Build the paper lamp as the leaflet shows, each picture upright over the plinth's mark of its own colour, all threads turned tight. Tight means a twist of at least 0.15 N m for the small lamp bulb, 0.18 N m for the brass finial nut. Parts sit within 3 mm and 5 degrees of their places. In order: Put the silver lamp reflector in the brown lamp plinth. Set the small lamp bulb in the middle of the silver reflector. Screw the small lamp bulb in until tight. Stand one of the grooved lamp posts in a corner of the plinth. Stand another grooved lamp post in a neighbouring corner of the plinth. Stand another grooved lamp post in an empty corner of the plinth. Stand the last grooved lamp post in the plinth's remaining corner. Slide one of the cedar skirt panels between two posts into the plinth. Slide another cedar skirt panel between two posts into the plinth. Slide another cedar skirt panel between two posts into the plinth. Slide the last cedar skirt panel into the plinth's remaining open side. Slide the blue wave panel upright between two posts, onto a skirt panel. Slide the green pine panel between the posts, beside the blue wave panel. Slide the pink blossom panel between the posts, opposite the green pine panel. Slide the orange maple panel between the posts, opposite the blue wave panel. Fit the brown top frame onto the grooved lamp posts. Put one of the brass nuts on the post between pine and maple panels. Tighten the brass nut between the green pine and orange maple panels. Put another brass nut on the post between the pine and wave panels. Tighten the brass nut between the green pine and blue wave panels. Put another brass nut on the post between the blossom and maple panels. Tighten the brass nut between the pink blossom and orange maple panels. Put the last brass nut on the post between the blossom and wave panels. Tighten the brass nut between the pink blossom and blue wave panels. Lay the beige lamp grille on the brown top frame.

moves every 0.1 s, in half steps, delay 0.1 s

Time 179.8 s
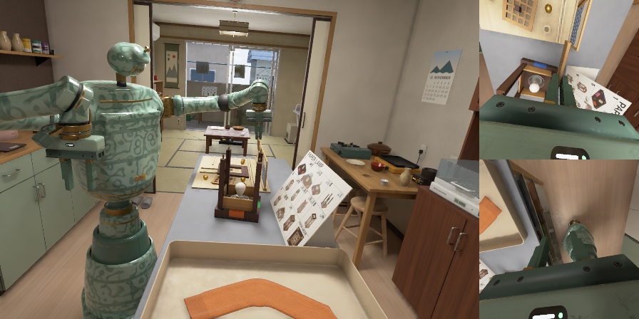C517 R408574396500600500400500495040e338536401 L525568552507600501600493498005e481535608

L503464390498506504500
L503490381500506503500
L502508380500506506500
L502516388498506504500
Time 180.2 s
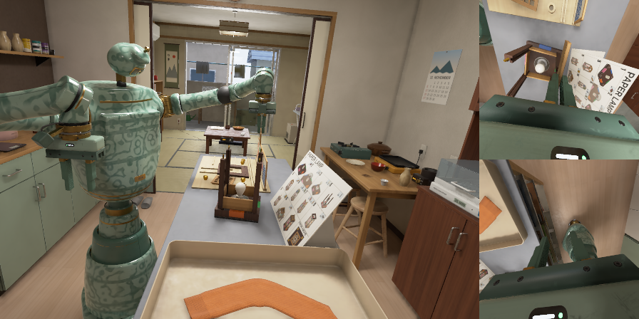C517 R408574396500600500400500495040e339536401 L526559530504600501600496494005e483525586

L501520414499506501500
L500518445499504501500
L501512475
hold
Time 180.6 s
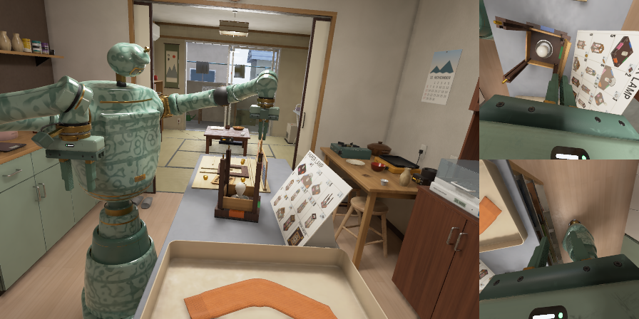C517 R408574396500600500400500495040e339536401 L526562512500600501600500491005e480525565

hold
hold
hold
L499504499
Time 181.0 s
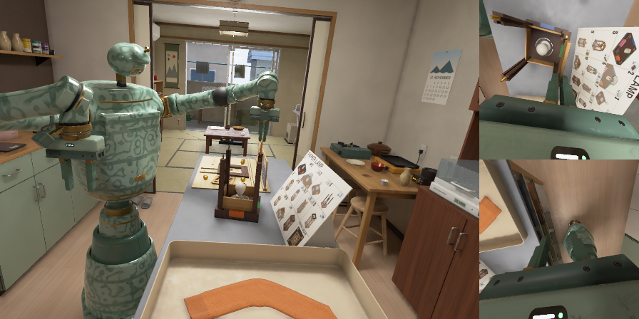C517 R408574396500600500400500495040e339536401 L526562511500600500600500491005e480526564

L497506500
L497510500
L499510501499500499500
L499510501
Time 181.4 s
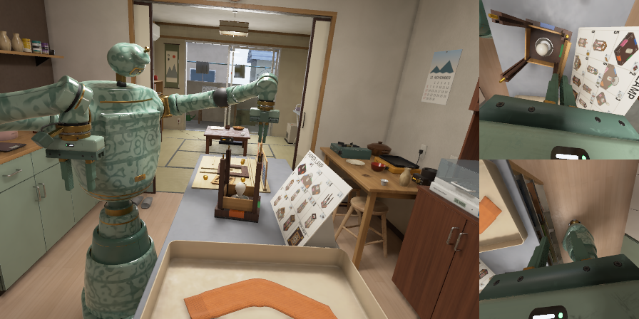C517 R408574396500600500400500495040e338536401 L526564511501600500600499491005e481527565

L499510501
L500510500
L500510500
L499510501
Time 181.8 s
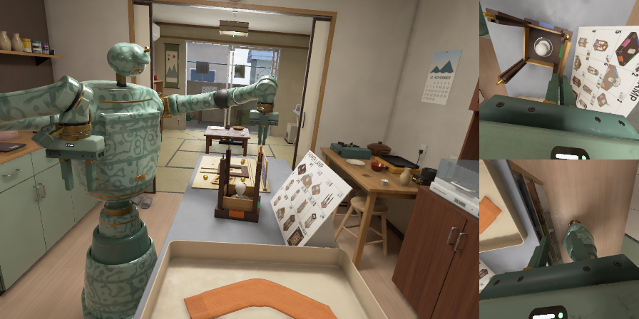C517 R408574396500600500400500495040e338536401 L526566511501600500600499490005e481528566

L499512501
L499512501
L500510500
L500510500
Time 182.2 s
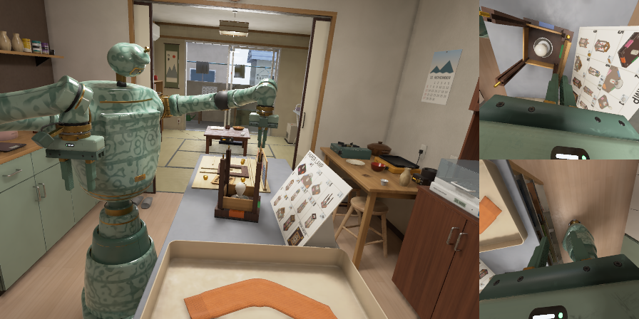C517 R408574396500600500400500495040e338536401 L526569511501600500600499491005e482530567

L499510501
L499510501
L499508501
hold
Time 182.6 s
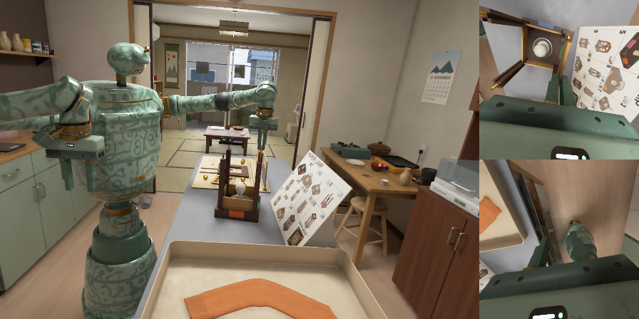C517 R408574396500600500400500495040e338536401 L526571511501600500600499491005e482531567

hold
hold
L500510500
L500524500
L500544500
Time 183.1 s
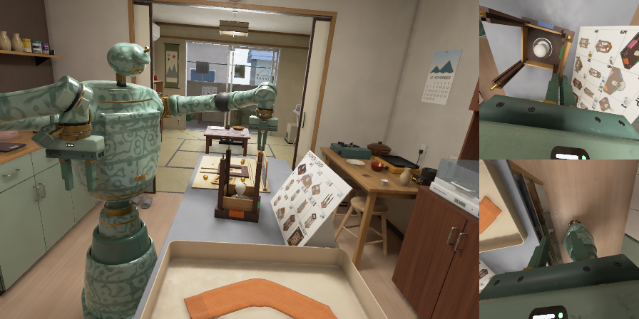C517 R408574396500600500400500495040e338536401 L526572511501600500600499491005e482532568

L499560501
L499574501
L500580500501500499500
L500580500502500496500
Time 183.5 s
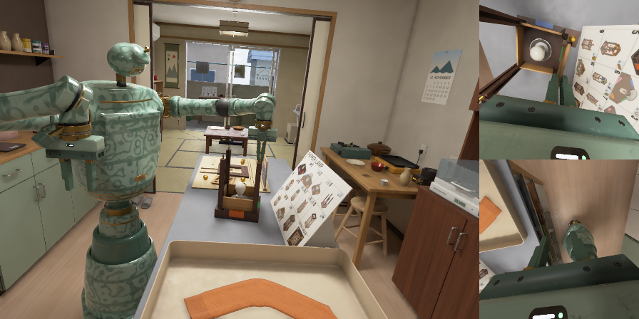C517 R408574396500600500400500495040e338536401 L526584511501600500600499490005e484540569

L500578500499500493500
L500572500499500490500
L500572500499500490500
L500570500497500491500
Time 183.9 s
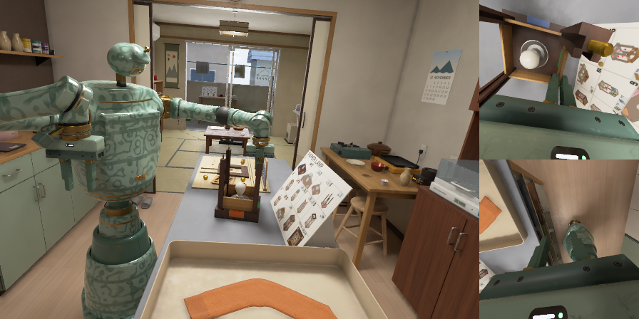C517 R408574396500600500400500495040e338536401 L526601511505600500599495490005e484550572

L500568500
L501560501
L501554501500500497500
L501542501500500497505
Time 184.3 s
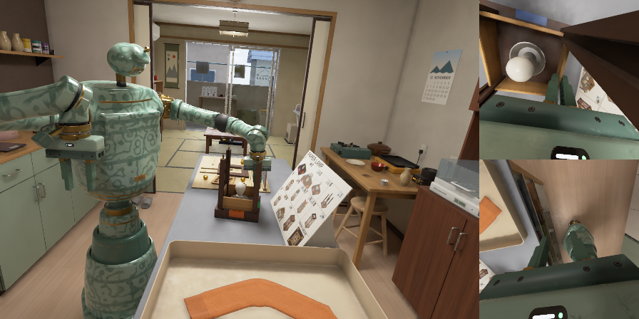C517 R408574397500600500400500495040e338536401 L526615511508600499599491490006e483558573

L501530501
L503516500
L503510500
hold
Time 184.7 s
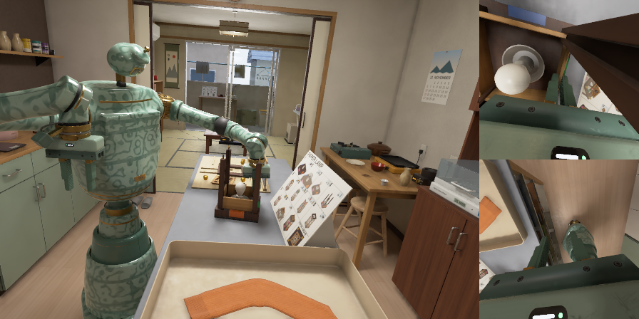C517 R408574396500600500400500495040e338536401 L526621511509600499599491490005e483562572

hold
hold
L500500500500500500500
hold
hold
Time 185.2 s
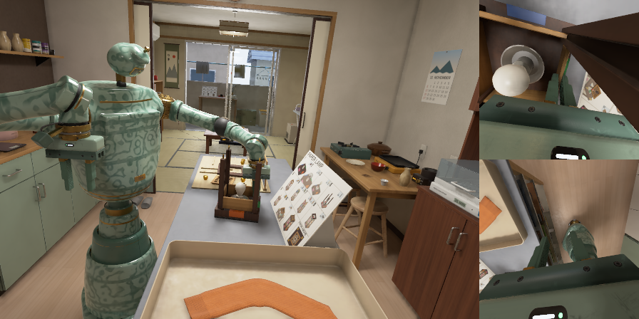C517 R408574396500600500400500495040e338536401 L526622511509600499599491490005e482562572

hold
L500500500500500500500
hold
hold
hold
